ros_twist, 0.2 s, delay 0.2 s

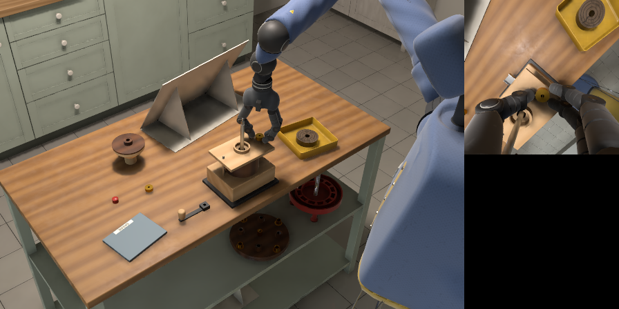R 620 -188 1020, 0 0 -100, -96 -27 0, 25, tips 0 -24 176, 15 24 178, -15 23 178. Camera 24 1093 2122, 36 -67 -64, -87 -49 1

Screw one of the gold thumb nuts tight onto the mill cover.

twist: {linear: {x: 0.001, y: 0.003, z: -0.001}, angular: {x: 0.00, y: 0.01, z: 0.83}}
gripper: {position: 0.011}
thumb: {thumb_x: 0.000, thumb_y: 0.044, thumb_z: -0.013}
index: {index_x: 0.000, index_y: -0.035, index_z: -0.010}
middle: {middle_x: 0.000, middle_y: -0.032, middle_z: -0.010}
